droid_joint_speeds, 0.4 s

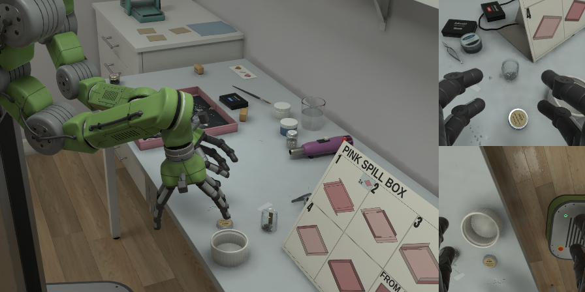R joints 27 -37 72 80 131 139 -79, 399 -340 914, 14 1 -99, -99 -1 -14, 126, tips 18 -74 147, 18 74 146, -18 74 147, -18 -74 147. L joints -51 -24 49 76 132 65 -70, 487 -145 905, 76 -29 -58, -35 -94 0, 60, tips 19 38 146, 18 -38 146, -18 -38 147, -18 38 146. Torso joints 729. Base. Camera 371 -1396 1651, 7 88 -48, 100 -8 1

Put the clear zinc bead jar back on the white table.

[0.00, 0.00, 0.00, 0.00, 0.00, 0.00, 0.00, 0.00, 0.000, 0.000, 0.000, 0.000, 0.000, 0.000, 0.000, 0.000, 0.000, 0.000, 0.000, 0.000, -0.09, -0.21, 0.17, 0.23, -0.09, 0.25, -0.11, 0.52, 0.000, 0.000, 0.000, 0.000, 0.000, 0.000, 0.000, 0.000, 0.000, 0.000, 0.000, 0.000, 0.000, 0.000, 0.000, 0.000]
